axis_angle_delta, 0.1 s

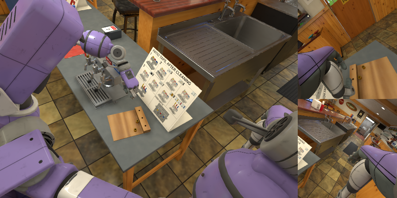R 498 -453 521, 21 7 -97, 97 12 22, 96, tips 15 -12 123, 21 106 124, 4 106 125, -12 107 122. L 508 67 170, 0 -9 -100, 0 100 -9, 15, tips 17 -26 107, 17 -68 108, 6 -43 74, -10 -40 66. Base. Camera 147 -443 857, 47 47 -75, 78 -61 10

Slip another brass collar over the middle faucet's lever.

right position: 0.0 0.0 0.0; rotation: 0.86 -0.41 0.32 0.1
left position: -1.1 -5.3 -3.6; rotation: 0.00 0.00 -1.00 8.5; middle: 0.0 0.0 0.0; ring: 0.0 0.0 0.0
base: 0.0 0.0 0.0
